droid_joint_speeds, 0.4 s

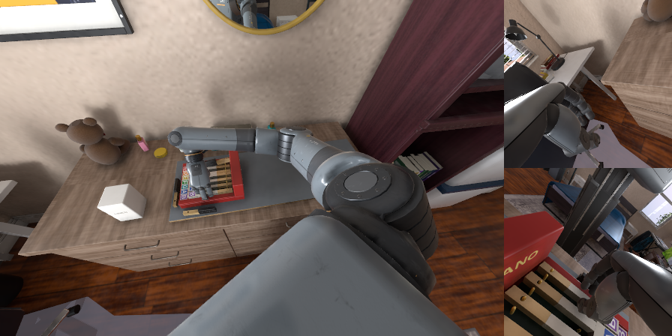R joints 51 39 -54 85 100 -101 -103, 482 -138 72, -4 2 -100, -91 41 5, 15, tips 18 32 122, 25 63 125, 6 63 124, -14 43 56. L joints -36 72 17 127 40 -58 56, 438 454 176, 2 -1 -100, -90 -43 -1, 23, tips 17 -27 124, 25 -67 125, 6 -67 125, -14 -68 121. Torso joints 699. Base. Head -38 52. Camera 109 -81 649, 49 -36 -79, -61 -79 -2

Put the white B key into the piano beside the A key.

[0.00, 0.09, 0.05, 0.23, 0.03, 0.01, 0.18, 0.78, 0.000, -0.003, 0.002, 0.000, 0.000, 0.000, 0.000, 0.002, 0.000, 0.000, -0.001, 0.002, -0.01, -0.01, 0.01, 0.00, 0.00, 0.00, -0.01, 0.76, 0.000, 0.000, 0.000, 0.000, 0.000, 0.000, 0.000, 0.000, 0.000, 0.000, 0.000, 0.000, 0.000, 0.000, 0.000, 0.000, 0.00, 0.00]
